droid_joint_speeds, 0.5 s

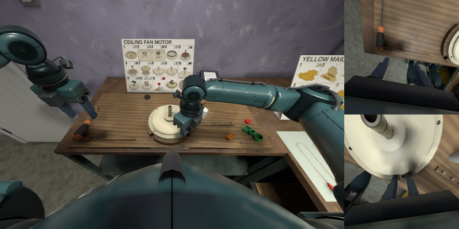R joints 78 28 -85 113 80 -93 41, 375 -58 65, 0 0 -100, 70 -72 0, 25. L joints 124 70 -115 121 103 -91 45, 368 303 176, 1 0 -100, -7 -100 0, 66. Torso joints 388. Base. Head 0 48. Camera 107 0 464, 67 0 -74, 0 -100 0

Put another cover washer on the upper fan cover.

[0.07, 0.13, 0.10, 0.10, 0.12, -0.09, 0.13, 0.77, 0.00, 0.00, 0.00, 0.01, 0.00, 0.00, 0.01, 0.40, 0.000, 0.000, 0.000, 0.000, 0.00, 0.00]
